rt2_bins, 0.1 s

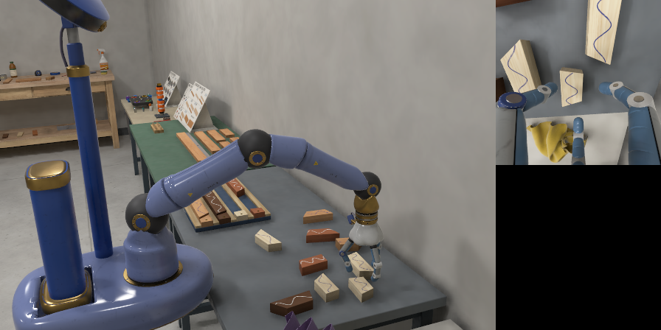R 630 -156 76, 3 -1 -100, 84 -55 3, 72, tips 0 -44 146, 38 22 147, -38 22 147. Base. Camera -63 -1213 807, 30 90 -32, 94 -33 -3

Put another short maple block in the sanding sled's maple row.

0 129 128 128 128 131 151 126 128 128 128 128 128 128 128 128 128 128 128 128
